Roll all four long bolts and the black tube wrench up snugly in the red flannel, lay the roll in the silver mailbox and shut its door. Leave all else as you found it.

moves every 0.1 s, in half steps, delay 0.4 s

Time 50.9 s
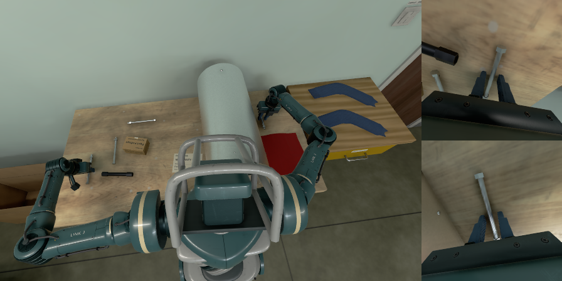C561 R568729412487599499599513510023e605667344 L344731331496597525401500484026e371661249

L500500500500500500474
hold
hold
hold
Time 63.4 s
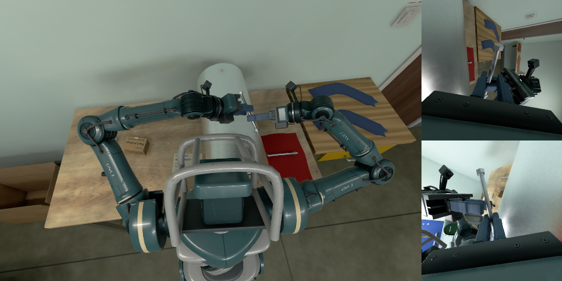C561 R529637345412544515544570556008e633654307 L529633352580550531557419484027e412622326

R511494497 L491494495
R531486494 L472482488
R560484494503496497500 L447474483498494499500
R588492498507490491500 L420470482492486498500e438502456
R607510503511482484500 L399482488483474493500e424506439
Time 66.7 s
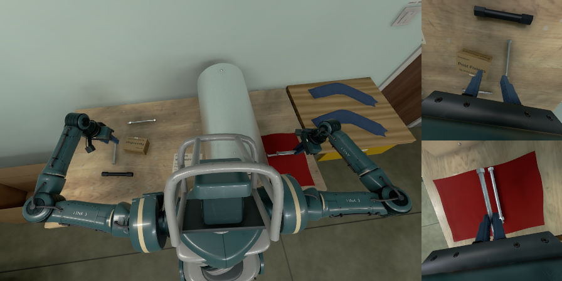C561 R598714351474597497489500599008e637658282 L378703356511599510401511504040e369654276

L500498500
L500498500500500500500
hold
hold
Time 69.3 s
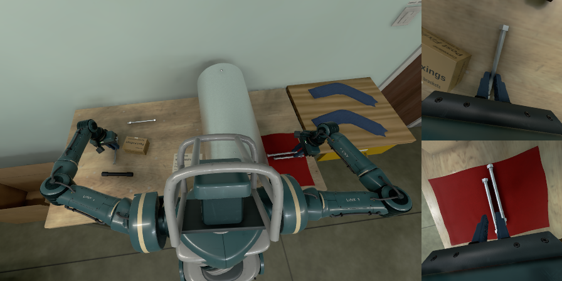C561 R598715351472596497491501600021e637658282 L370731364514599502402514487009e372659291

R477372502485532533503 L501400498503502497500
R458374501483534537500 L501384498504502495500
R440380500481536538500 L502378501507502491500
R421390501482538536500 L504374501509502490500e502470494
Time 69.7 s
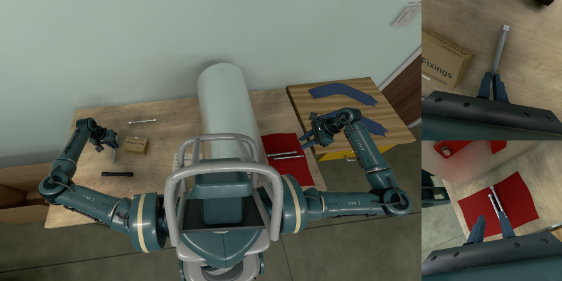C561 R596689351455589496509510599031e637659282 L370726364514599502402514487008e372656290

R406400501482538536503 L504370501510502488500e505466497
R395414498482536536500 L510370501512502487500e505468504
R387428497483534537500 L518372501513502485500e507472504
R382438498484534535500 L541380501514504485500e507468506
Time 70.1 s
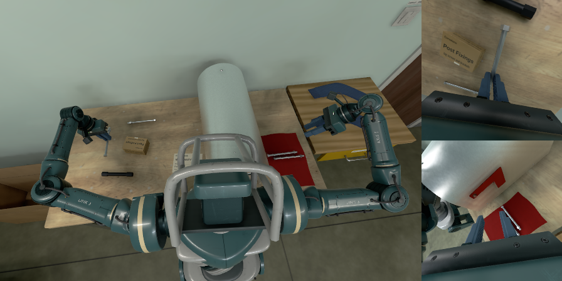C561 R588662351434575499529526592034e637658287 L370703364517598505402518488008e371652287

R380444500485532533500 L562388501514504485500
R378450499485530531500 L587406500515504483500
R382454498487530532500 L604422498513502483500
R407464499489524526500 L616440495513502483500
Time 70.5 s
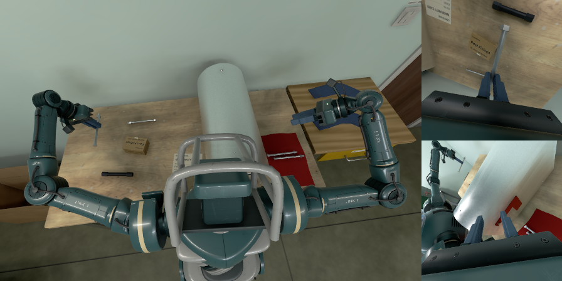C561 R567644350419557510543546578037e637658290 L372676365527595513404528491008e372645287

R438476499493516517500 L624452495513502483500
R468488502497508510500 L628468496513504485500e500494492
Re499494502 L632476497513504485500e503490497
R500500500 L632480495513502485500e503490503
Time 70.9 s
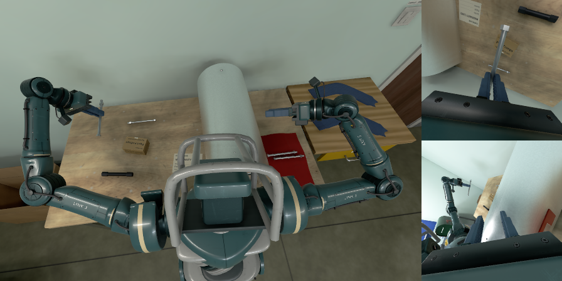C561 R542633349412541524547564561037e636657297 L389656365537590523408539497008e373641286

L632480495510502486500
L632480495512502487500
L632482497513502485500
L632482497513504485500e517474528
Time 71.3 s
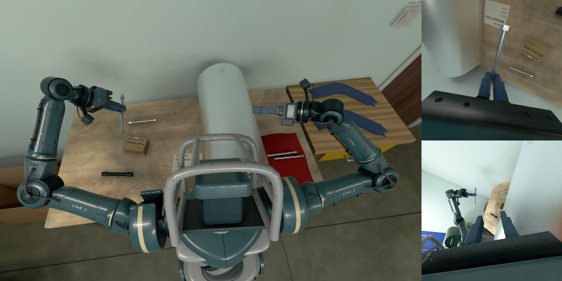C561 R533630349411535530546570555037e635655301 L416647364547583530413548503008e373640285

L632482497510504486500e524466534
L632480495510502486500e528464539
L630480495513502485500e534462541
L630480497513502485500e540458542
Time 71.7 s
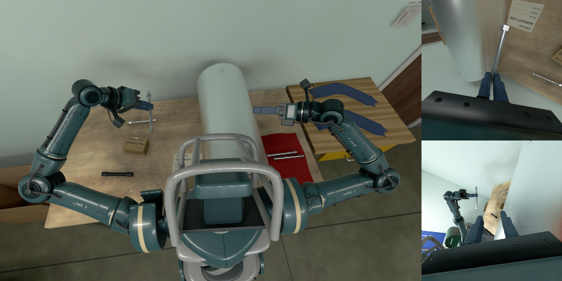C561 R534630349411534530545570555037e635655301 L444643363555575537417556509008e375637289

L630480497512502487500e551454548
L632480497512502487500e559450548
L632480495512504487500e567446544
L630480495513504485500e575444538
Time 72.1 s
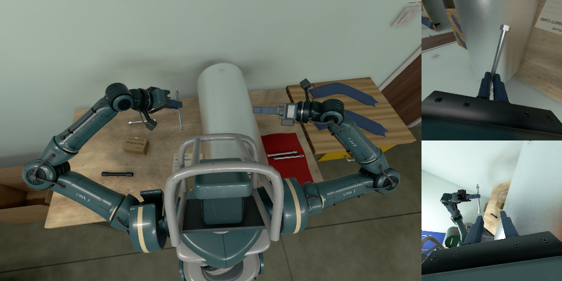C561 R533630349411534530545570556037e635655301 L471639362562566541423562515008e381629297

L623480497512502487500e581446531
L599486496510502488500e569456521
L567490498507502491500
L533492501
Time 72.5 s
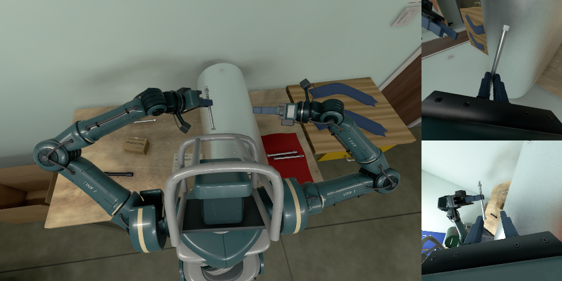C561 R533630349411534530545570556037e635655301 L499635361569557545430568522008e394618307

hold
hold
hold
R484506504
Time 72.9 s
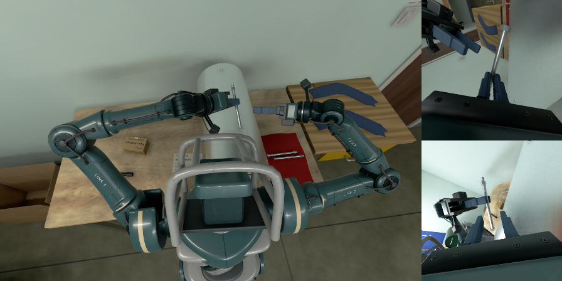C561 R534630349411534530545570556037e635655301 L520631360573548548435571527008e408609311

R468512510
R454518516
R449520519
R452518516
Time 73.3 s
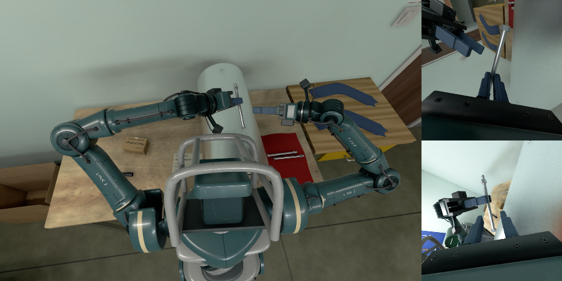C561 R533630349411534530545570556037e635655301 L521631361574547548436571528008e409608312

R461514512
R478508506
hold
hold
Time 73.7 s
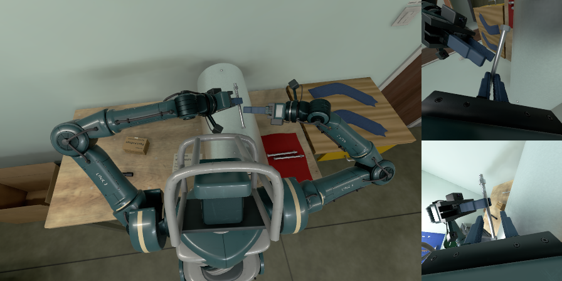C561 R525634352411534530545570556037e632654308 L521631361574547548436571528008e409608312

R502500501500500500463
hold
hold
hold
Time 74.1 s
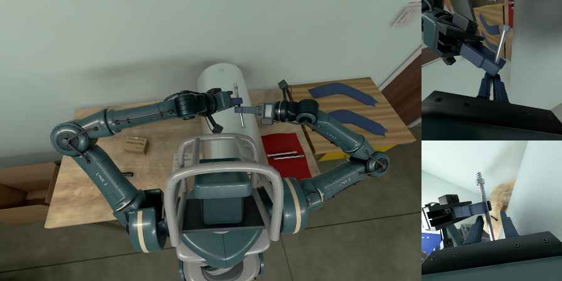C561 R520636354411534530545570556037e630653313 L521631361574547548436571528008e409608312

hold
hold
hold
hold
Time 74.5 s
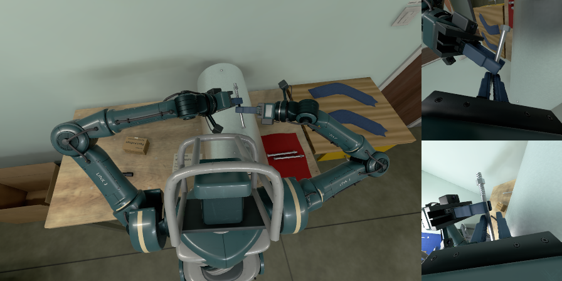C561 R520635354411534530545570556017e630653313 L521632361573547548436571528009e409608312

hold
hold
L499496496500500500532
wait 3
L500500500
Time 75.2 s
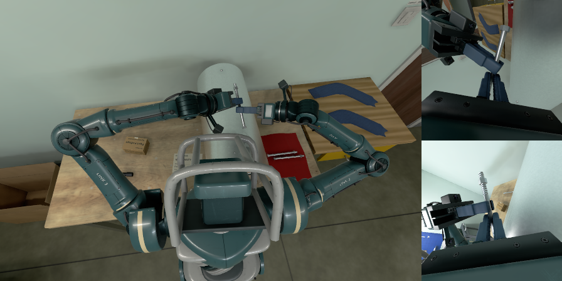C561 R519635353411534529545570556008e630653313 L521632361573548549435571527008e410608312

hold
hold
hold
R509496496 L491496495
